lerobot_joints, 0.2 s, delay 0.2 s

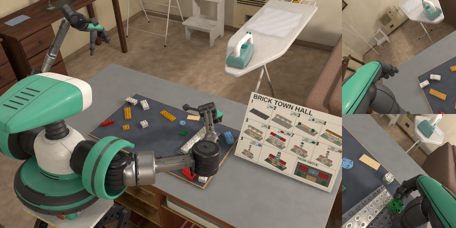R joints 86 54 -90 82 69 -46 28, 637 -285 70, 0 2 -100, 99 13 0, 25, tips 15 26 124, 24 66 125, 6 66 125, -10 42 56, -22 42 51. L joints 97 33 -37 86 54 -114 30, 557 215 446, 0 0 -100, -100 0 0, 96, tips 15 12 123, 21 -106 124, 4 -106 125, -13 -107 122, -28 -104 102. Torso joints 242. Base. Camera -446 -755 1148, 65 41 -64, 47 -88 -8
{"right_j1.pos": 86.1, "right_j2.pos": 54.4, "right_j3.pos": -89.7, "right_j4.pos": 81.9, "right_j5.pos": 68.7, "right_j6.pos": -46.0, "right_j7.pos": 28.4, "right_grip.pos": 26, "right_thumb_x.pos": 15.3, "right_thumb_y.pos": 26.2, "right_thumb_z.pos": 124.2, "right_index_x.pos": 23.8, "right_index_y.pos": 66.2, "right_index_z.pos": 125.0, "right_middle_x.pos": 6.4, "right_middle_y.pos": 66.0, "right_middle_z.pos": 125.2, "right_ring_x.pos": -9.9, "right_ring_y.pos": 41.9, "right_ring_z.pos": 56.2, "right_little_x.pos": -21.9, "right_little_y.pos": 41.8, "right_little_z.pos": 50.9, "left_j1.pos": 96.9, "left_j2.pos": 32.9, "left_j3.pos": -36.7, "left_j4.pos": 86.1, "left_j5.pos": 53.9, "left_j6.pos": -113.9, "left_j7.pos": 30.4, "left_grip.pos": 100, "left_thumb_x.pos": 15.1, "left_thumb_y.pos": 12.0, "left_thumb_z.pos": 123.1, "left_index_x.pos": 21.1, "left_index_y.pos": -105.7, "left_index_z.pos": 124.2, "left_middle_x.pos": 4.0, "left_middle_y.pos": -106.2, "left_middle_z.pos": 125.3, "left_ring_x.pos": -12.5, "left_ring_y.pos": -106.9, "left_ring_z.pos": 121.5, "left_little_x.pos": -28.1, "left_little_y.pos": -104.4, "left_little_z.pos": 102.2, "t1.pos": 241.6, "forward.pos": 0.0, "left.pos": 0.0, "turn_left.pos": 0.0}

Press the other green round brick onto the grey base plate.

{"right_j1.pos": 84.2, "right_j2.pos": 54.4, "right_j3.pos": -89.9, "right_j4.pos": 80.1, "right_j5.pos": 65.6, "right_j6.pos": -45.0, "right_j7.pos": 32.6, "right_grip.pos": 10, "right_thumb_x.pos": 15.9, "right_thumb_y.pos": 40.7, "right_thumb_z.pos": 120.7, "right_index_x.pos": 22.8, "right_index_y.pos": 60.2, "right_index_z.pos": 123.4, "right_middle_x.pos": 6.2, "right_middle_y.pos": 58.1, "right_middle_z.pos": 122.2, "right_ring_x.pos": -10.0, "right_ring_y.pos": 42.8, "right_ring_z.pos": 55.7, "right_little_x.pos": -21.4, "right_little_y.pos": 41.5, "right_little_z.pos": 51.0, "left_j1.pos": 96.9, "left_j2.pos": 32.9, "left_j3.pos": -36.7, "left_j4.pos": 86.2, "left_j5.pos": 53.9, "left_j6.pos": -113.9, "left_j7.pos": 30.4, "left_grip.pos": 100, "left_thumb_x.pos": 15.1, "left_thumb_y.pos": 12.0, "left_thumb_z.pos": 123.1, "left_index_x.pos": 21.1, "left_index_y.pos": -105.7, "left_index_z.pos": 124.2, "left_middle_x.pos": 4.0, "left_middle_y.pos": -106.2, "left_middle_z.pos": 125.3, "left_ring_x.pos": -12.5, "left_ring_y.pos": -106.9, "left_ring_z.pos": 121.5, "left_little_x.pos": -28.1, "left_little_y.pos": -104.4, "left_little_z.pos": 102.2, "t1.pos": 241.6, "forward.pos": 0.0, "left.pos": 0.0, "turn_left.pos": 0.0}
